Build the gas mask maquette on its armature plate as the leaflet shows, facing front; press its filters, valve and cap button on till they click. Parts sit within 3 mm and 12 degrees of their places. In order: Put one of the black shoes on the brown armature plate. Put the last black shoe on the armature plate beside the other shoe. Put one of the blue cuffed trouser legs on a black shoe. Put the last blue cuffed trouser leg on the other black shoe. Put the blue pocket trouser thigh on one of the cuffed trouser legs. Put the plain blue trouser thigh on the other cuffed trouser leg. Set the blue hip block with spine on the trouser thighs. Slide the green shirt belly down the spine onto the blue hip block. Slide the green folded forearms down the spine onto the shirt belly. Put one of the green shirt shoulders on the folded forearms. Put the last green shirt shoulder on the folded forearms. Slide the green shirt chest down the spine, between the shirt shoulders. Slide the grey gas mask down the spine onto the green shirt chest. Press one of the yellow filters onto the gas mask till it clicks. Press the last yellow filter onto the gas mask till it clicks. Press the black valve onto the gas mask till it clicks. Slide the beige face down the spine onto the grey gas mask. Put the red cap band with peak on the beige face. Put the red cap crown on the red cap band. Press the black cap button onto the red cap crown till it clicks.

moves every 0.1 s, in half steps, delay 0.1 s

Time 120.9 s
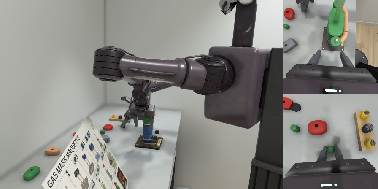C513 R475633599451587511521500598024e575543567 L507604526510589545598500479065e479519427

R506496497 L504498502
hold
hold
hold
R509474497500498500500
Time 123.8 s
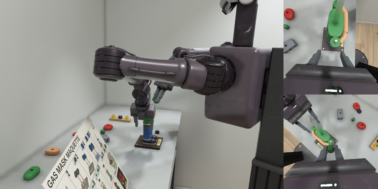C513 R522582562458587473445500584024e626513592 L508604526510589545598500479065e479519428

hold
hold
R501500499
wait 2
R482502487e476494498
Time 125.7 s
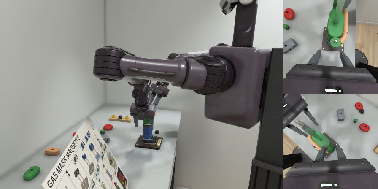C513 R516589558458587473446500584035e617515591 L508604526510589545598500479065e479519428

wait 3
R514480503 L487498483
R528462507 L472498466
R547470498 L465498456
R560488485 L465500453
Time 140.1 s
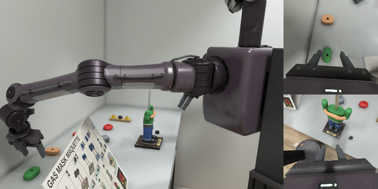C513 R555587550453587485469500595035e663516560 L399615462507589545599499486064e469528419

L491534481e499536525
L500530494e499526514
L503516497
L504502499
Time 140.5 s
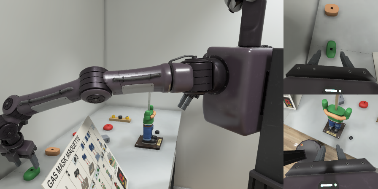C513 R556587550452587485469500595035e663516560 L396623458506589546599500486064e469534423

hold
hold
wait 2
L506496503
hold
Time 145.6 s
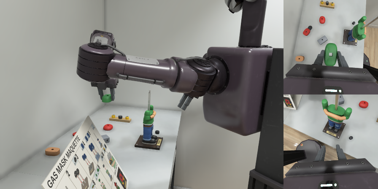C513 R556587550453587485469500595035e663516560 L468567516507589545599501483041e471516412

L615462535
L608464534499502499500e501462557
L598468529
L587472526501504499500
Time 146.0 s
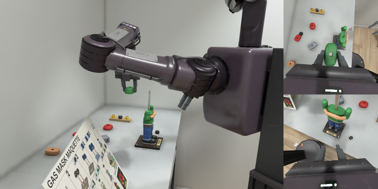C513 R556587550453587485469500595035e663516560 L492559524508589544598500481041e471509423

L571478524
L559486522e510470540
L539498521e511470533
L520508519e508484526
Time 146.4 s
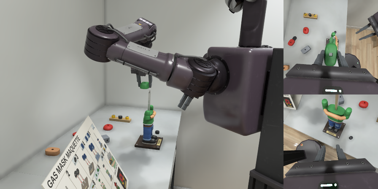C513 R556587550452587485469500595035e663516560 L508554530509589544598500480041e472503432

L508508512500500500500
hold
hold
hold
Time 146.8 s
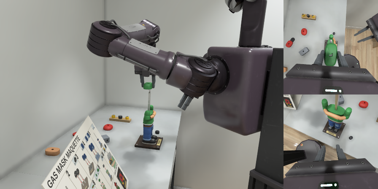C513 R556587550452587485469500595035e663515560 L511556533509589544598500480041e473501436

hold
hold
L500500497
L497502497
hold
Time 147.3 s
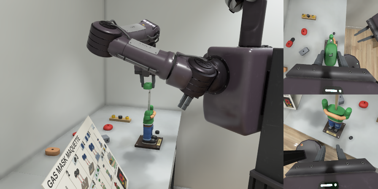C513 R556587550452587485469500595035e663515560 L511556533509589544598500480041e473501436

hold
hold
L508500520
L513504543
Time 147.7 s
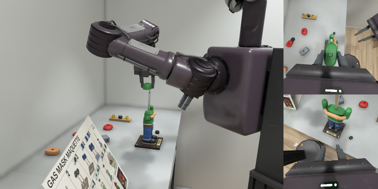C513 R556587550452587485469500595035e663515560 L510556533509589544598500480041e473501435

L516506556
L516508556
L513520537501500499500
L506530516
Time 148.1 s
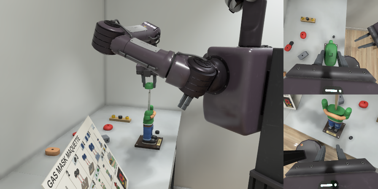C513 R556587550452587485469500595035e663515560 L513558544509589544598500480041e476499447

L500528503
L500522497
L500510497
L500502497
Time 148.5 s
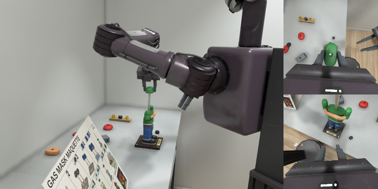C513 R556587550452587485469500595035e663515560 L514564547510589544598499479041e475502449

hold
hold
L502520496
L500544497
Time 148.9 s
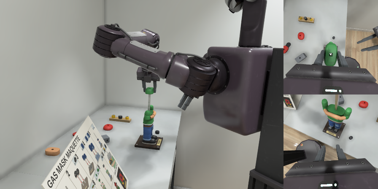C513 R556587550452587485469500595035e663515560 L514565547510589545598499479041e475502449

L501558499
L501562499
L503562497e497522508
L502556496e500520511
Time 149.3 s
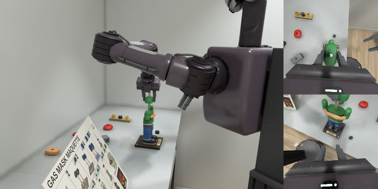C513 R556587550452587485469500595035e663515560 L514578547510589544598499480041e474508450

L502548496e500520511
L500540497
L501528499
L501518499
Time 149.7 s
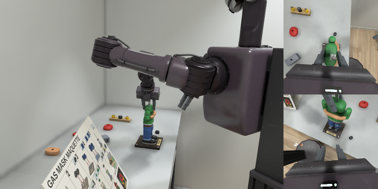C513 R556587550452587485469500595035e663515560 L514588547510589544598499480041e473512451

L501508499
hold
hold
L502498496500500500510
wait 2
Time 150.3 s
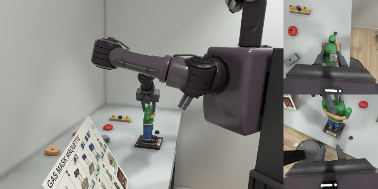C513 R556587550452587485469500595035e663515560 L514590547510589544598499479041e473513451

hold
L501500499
hold
hold
hold
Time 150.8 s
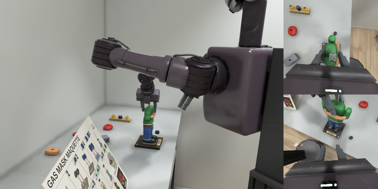C513 R556587550452587485469500595035e663515560 L514590547510589544598499479051e473513451

R519498509 L499474487
R539498521 L495452474
R550498527 L491446449
R553500527 L482450427500498500540
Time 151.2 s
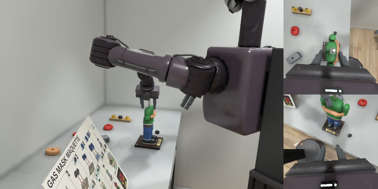C513 R561587553452587485469500595035e667516559 L513584543510589544598499479051e473511448

R549498526 L450450434497488500540
R540498523 L418454459497476500540
R530500521 L401492488497470500540e500500473
R522502515 L396538509496466501540e497508497
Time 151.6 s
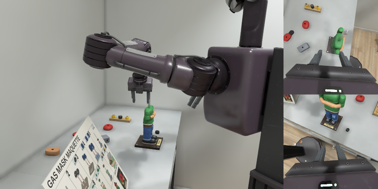C513 R571586559452587485469500595035e677518555 L500574532505589545600499492065e471510433

R512500508 L399566517499466501532
L407578515499468501500
L413584509501470501500
L417586511501472501500
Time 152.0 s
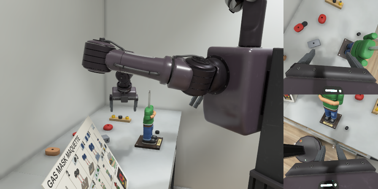C513 R573587561452587485469500595035e679519553 L479589535494590542599499516105e470514433

L422584510501474501500
L427578510503476503500
L437570509503478503500e502522528
L447562508504482502500
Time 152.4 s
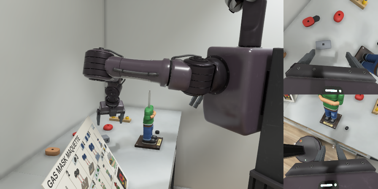C513 R573587561452587485469500595035e679519553 L462608538485590541594500535105e469521437

L460554507504486502500
L473550503501490501500
L487540501
L497530500
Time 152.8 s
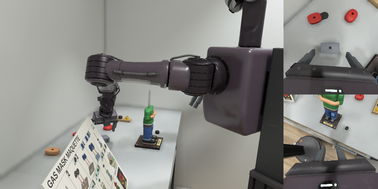C513 R573587561452587485469500595035e679519553 L454620539481589540590500543105e470526442

L501516499
hold
hold
L497510506501492501500
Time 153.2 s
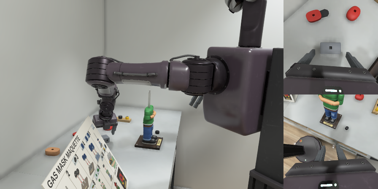C513 R573587561452587485469500595035e679519553 L453623539480589541590500543105e470528443

L494522514501486501500
L491530517500488500500
L491530517
L494528511500498500500
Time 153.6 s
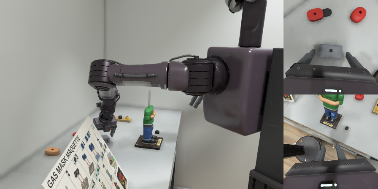C513 R573587561452587485469500595035e679519553 L451628542477589539587500550105e471530447

L495520507500498500460
L498512504500500500460
L500504503501500501460
hold
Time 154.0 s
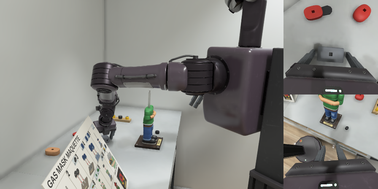C513 R573587561452587485469500595035e679519553 L451632544477589539586500551105e472533451

hold
L500498497501500499460
L500498497501500499460
L500500497500500500490
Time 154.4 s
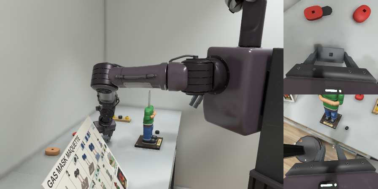C513 R573587561452587485469500595035e679519553 L451632544477589540586500551082e472533451

L501500499500500500490
L501500499500500500490
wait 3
L500474497
L503446497
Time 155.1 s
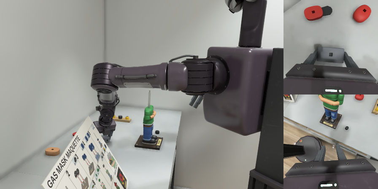C513 R573587561452587485469500595035e679519553 L451632544477589539586500551082e472533451

L510420499500498500500
L521408497499494499500e497458494
L538398497499488499500e499456501
L557396499499482499500e504456507
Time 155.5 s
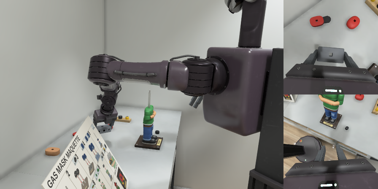C513 R573587561452587485469500595035e679519553 L454615544476589538584499554082e471526447

L567398498499478499500
L572402498496478498500
L575404499496478498500
L575406499499476499500e524444543
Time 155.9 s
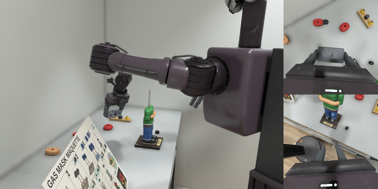C513 R573587561452587485469500595035e679519553 L468593544472590533575499566082e472517449

L578406499499476499500e538416550
L579404497497476500500e552396547
L578404496497476500500e566388542
L577406497500474500500e581388534
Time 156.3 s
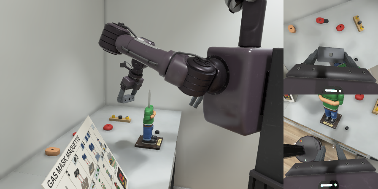C513 R573587561452587485469500595035e679519553 L485573544467590527562500578082e479500457

L578408496500474500500e595392529
L582414495499474501500e605402525
L585426495499472501500e611418523
L585444498501472501500e611436523
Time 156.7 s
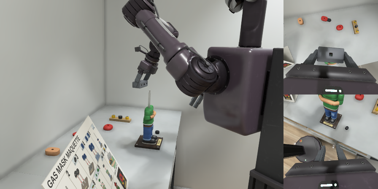C513 R573587561452587485469500595035e679519553 L502554543461590519545500589082e499476463

L581474496501474501500e600458525
L574500497501476501500e588476527
L560518497501480501500e571492530
L545522496501484501500e547504530
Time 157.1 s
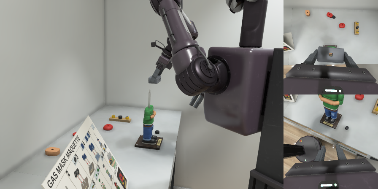C513 R573587561452587485469500595035e679519553 L520550543457589512527500596082e521466467

L520524498501490501500e519510526
L500522500500496500500e502512520
L493512498
hold
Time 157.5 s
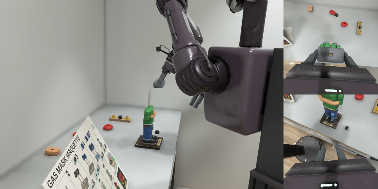C513 R573587561452587485469500595035e679519553 L523555544456589509521500598082e526467472

L499498496
hold
hold
hold
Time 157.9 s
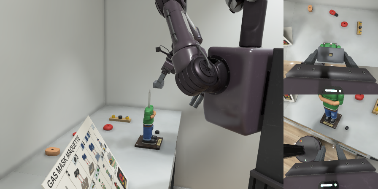C513 R573587561452587485469500595035e679519553 L523555544456589509521500598082e526467472

hold
L497498497
hold
hold
hold
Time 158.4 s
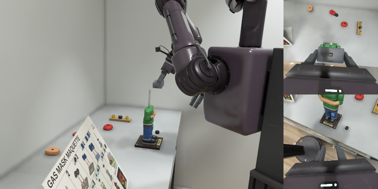C513 R573587561452587485469500595035e679519553 L523555544456589509521500598082e526467472

L479502501
L460506504501498501500
L452510507
L456514505
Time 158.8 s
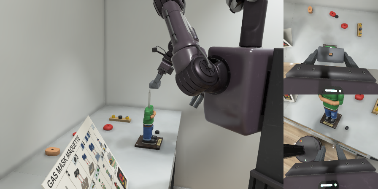C513 R573587561452587485469500595035e679519553 L517556545455589509520500598082e524468472

L473522503
L489528500
L497524497
L500518497
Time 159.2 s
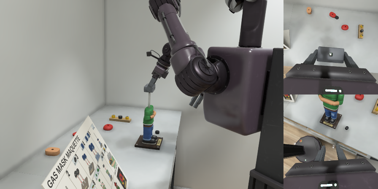C513 R573587561452587485469500595035e679519553 L512562546455589509520500598082e521470474

hold
hold
hold
hold
L500522497
